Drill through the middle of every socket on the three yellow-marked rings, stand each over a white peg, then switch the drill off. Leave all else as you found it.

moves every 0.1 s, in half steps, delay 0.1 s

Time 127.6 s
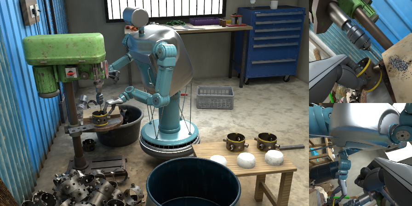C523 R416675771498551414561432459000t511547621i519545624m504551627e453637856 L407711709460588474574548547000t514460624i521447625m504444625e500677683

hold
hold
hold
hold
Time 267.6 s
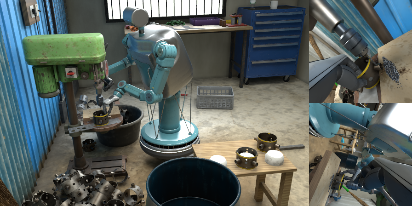C523 R396689771471543414587475458000t514555618i521544623m504547625e447649848 L406713715482597483570525567001t515463624i521450625m504444624e488674692

hold
R467506508500498521500
R436514509500498542500
R419512508501498552500
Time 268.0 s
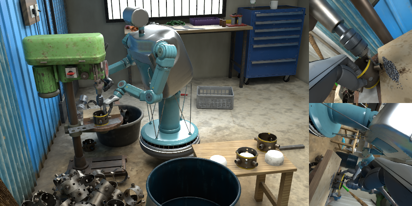C523 R393689771468541414588480458000t514555618i521544623m504547625e446649848 L406713715482597483570525567001t515463624i521450626m504444624e488674692

R415504509502498554500
R413494510502498556500
R413486510502498556500
R419480510501498552500
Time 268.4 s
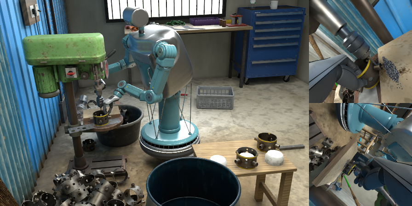C523 R376691771455526414589516458000t514555618i521544623m504547625e439654844 L406713715482597483570525567001t515463624i521450625m504444624e488674692

R431476508503498545500e473508485
R450478509504500534500
R467482510503500522500
R484488509502500512500
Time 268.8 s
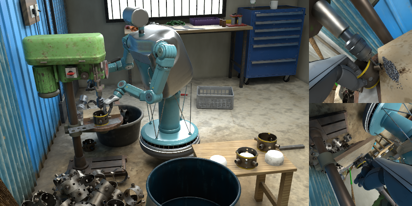C523 R361687771449510414579544458000t514555618i521543623m504547625e433656840 L406713715482597483570525567001t515463624i521450625m504444624e488674692

R488490508
R488490508
R488490508502496501500
R488490508503496503500
